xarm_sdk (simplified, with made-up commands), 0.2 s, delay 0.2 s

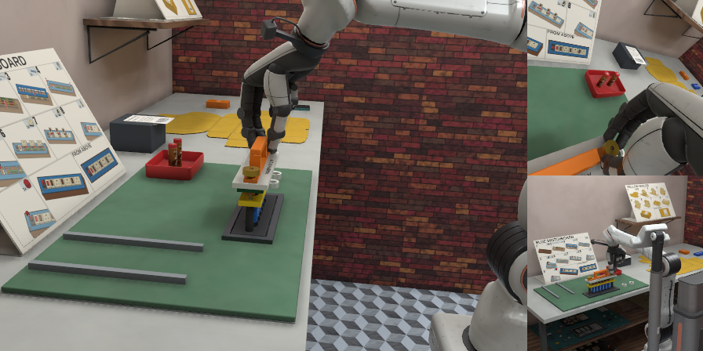R 541 -62 130, 1 2 -100, 67 -74 -1, 18, tips 21 47 176, 34 87 177, 9 86 177, -14 60 80, -31 59 72. Base. Camera 439 895 368, 10 -95 -30, -99 -12 4
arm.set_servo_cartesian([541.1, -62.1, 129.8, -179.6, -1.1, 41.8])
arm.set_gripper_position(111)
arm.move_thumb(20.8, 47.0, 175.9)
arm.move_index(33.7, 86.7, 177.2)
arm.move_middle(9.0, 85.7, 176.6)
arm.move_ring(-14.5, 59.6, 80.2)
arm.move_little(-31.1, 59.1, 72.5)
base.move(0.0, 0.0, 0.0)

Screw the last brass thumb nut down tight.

arm.set_servo_cartesian([542.2, -62.6, 130.2, -179.8, -0.7, 35.0])
arm.set_gripper_position(17)
arm.move_thumb(22.9, 61.3, 171.8)
arm.move_index(32.4, 79.5, 175.0)
arm.move_middle(8.8, 80.2, 174.3)
arm.move_ring(-14.5, 61.4, 79.3)
arm.move_little(-30.4, 58.7, 72.7)
base.move(0.0, -0.1, 0.0)
